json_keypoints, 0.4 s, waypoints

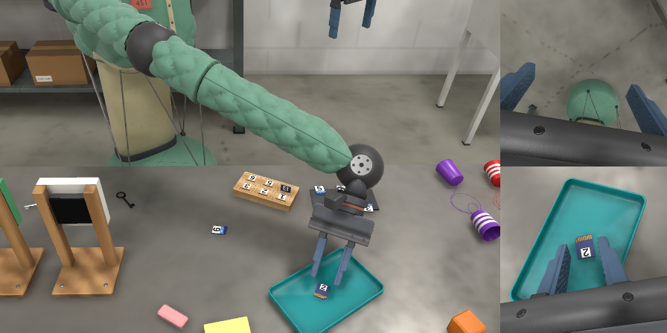R 1149 -162 36, 34 -61 -71, -87 -49 1, 34. L 750 264 280, 0 0 -100, 0 -100 0, 110. Camera 1448 -563 681, -62 46 -63, 59 81 1
{"right": {"points": [1108.2, -88.7, 121.3, 1172.6, -148.9, 35.6, 1125.9, -175.5, 36.0]}, "left": {"points": [750.3, 264.4, 399.9, 750.1, 199.5, 279.9, 750.0, 329.5, 280.0]}}

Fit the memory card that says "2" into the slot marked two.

{"right": {"points": [1107.9, -87.6, 102.4, 1173.6, -148.3, 18.1, 1126.9, -174.8, 17.9]}, "left": {"points": [750.1, 264.0, 400.1, 750.0, 199.2, 280.0, 749.9, 329.2, 280.2]}}
